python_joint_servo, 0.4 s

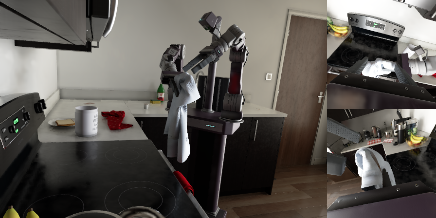R joints -13 10 103 70 29 -84, 539 47 1215, 61 61 -50, 71 -71 0, 9. L joints 5 6 75 40 68 -55, 509 75 1323, 54 -54 -64, -70 -71 0, 92. Torso joints 670. Camera 1478 472 1354, -86 -46 -20, -48 87 7
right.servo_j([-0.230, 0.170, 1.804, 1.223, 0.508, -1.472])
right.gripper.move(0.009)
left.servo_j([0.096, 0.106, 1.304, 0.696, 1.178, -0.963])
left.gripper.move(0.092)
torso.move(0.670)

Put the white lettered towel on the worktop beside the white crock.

right.servo_j([-0.128, 0.076, 1.863, 1.116, 0.506, -1.331])
right.gripper.move(0.006)
left.servo_j([0.363, 0.009, 1.364, 0.796, 1.392, -1.143])
left.gripper.move(0.110)
